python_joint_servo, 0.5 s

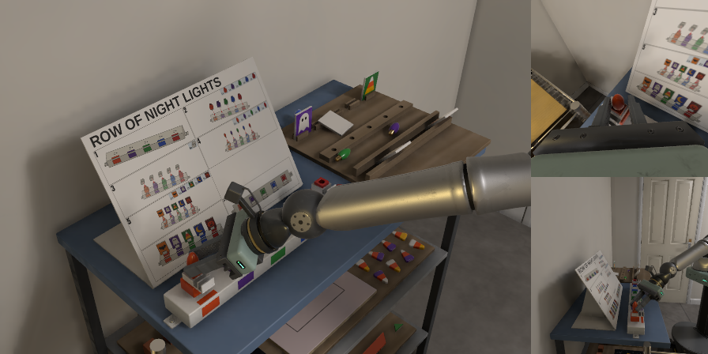R joints -46 70 -46 57 67 13 -23, 835 345 958, 81 16 -56, 20 -98 0, 30. Torso joints 537. Base. Camera 493 1015 1703, 24 -76 -61, -95 -30 0
arm.servo_j([-0.806, 1.229, -0.800, 0.993, 1.165, 0.230, -0.393])
arm.gripper.move(0.030)
torso.move(0.537)
base.move(0.000, 0.000, 0.000)

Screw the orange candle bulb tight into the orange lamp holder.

arm.servo_j([-0.443, 1.096, -0.165, 0.995, 1.327, 0.265, -1.320])
